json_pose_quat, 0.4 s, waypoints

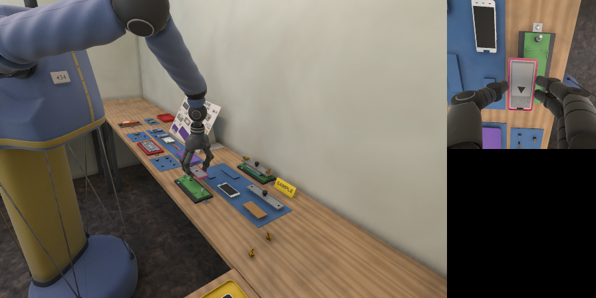R 650 62 886, 0 0 -100, -70 -71 0, 49, tips 0 -36 176, 15 35 178, -15 35 178. Base. Camera 905 -871 1422, -14 90 -41, 98 17 5
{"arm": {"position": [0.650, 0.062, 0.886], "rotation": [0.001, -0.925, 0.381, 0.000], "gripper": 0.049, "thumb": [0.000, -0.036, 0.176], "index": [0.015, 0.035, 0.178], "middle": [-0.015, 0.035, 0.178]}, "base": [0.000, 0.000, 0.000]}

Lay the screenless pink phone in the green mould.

{"arm": {"position": [0.639, 0.028, 0.854], "rotation": [-0.003, -0.925, 0.381, 0.002], "gripper": 0.035, "thumb": [0.000, -0.025, 0.174], "index": [0.015, 0.025, 0.176], "middle": [-0.015, 0.026, 0.176]}}
